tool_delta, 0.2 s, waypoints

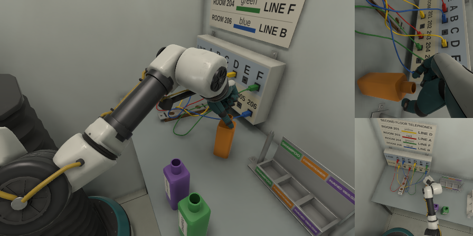R 137 297 398, 53 85 -2, 4 0 100, 30, tips 15 16 124, 15 77 125, 6 44 74, -10 41 66, -22 39 60. Base. Camera 442, -1 60 80, 100 2 0

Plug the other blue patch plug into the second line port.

R501499503500500500499t500500500i500500500m500500500r500500500l500500500 B500500500
